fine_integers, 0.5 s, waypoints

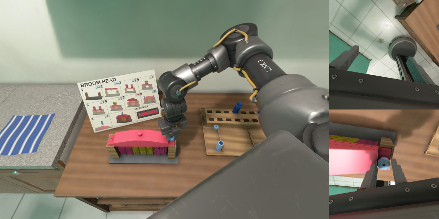R 415 -248 188, 0 0 -100, -16 -99 0, 32. L 420 473 479, 0 0 -100, 0 -100 0, 110. Base. Head -30 50. Camera 117 -38 808, 56 -32 -77, -50 -87 0
41513,-24789,18792,31273,-2551,-6,3215,41970,47339,47856,31409,2,0,11000,0,0,0,-5228,8722

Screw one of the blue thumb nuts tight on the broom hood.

41540,-24750,18850,28221,13686,5,3214,41966,47337,47836,31408,1,-3,11000,2,-9,-1,-5221,8719
